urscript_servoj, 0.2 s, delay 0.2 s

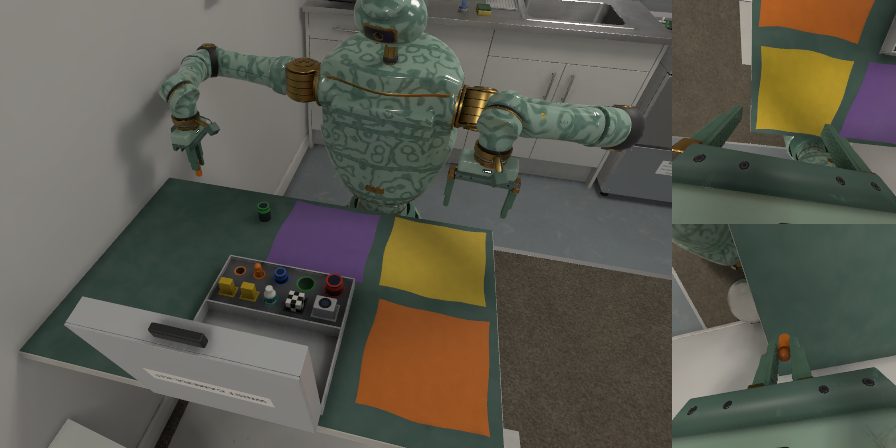R joints 105 98 -82 122 -126 119 -112, 368 -465 110, 0 0 -100, 99 10 0, 16. L joints 136 64 -97 125 156 -123 105, 410 275 208, 0 0 -100, 0 -100 0, 110. Torso joints 202. Base. Camera 1160 206 798, -69 -23 -69, -33 95 1
servoj([1.8334, 1.7166, -1.4377, 2.1320, -2.2063, 2.0790, -1.9598]) # right
rq_move(217) # right
servoj([2.3698, 1.1229, -1.6952, 2.1818, 2.7159, -2.1530, 1.8260]) # left
rq_move(0) # left
set_torso([0.202])
set_base([0.000, 0.000, 0.0000])

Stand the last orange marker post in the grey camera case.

servoj([1.8192, 1.4838, -1.3957, 2.0798, -2.2265, 2.1311, -1.8076]) # right
rq_move(255) # right
set_base([0.000, 0.000, -0.0004])
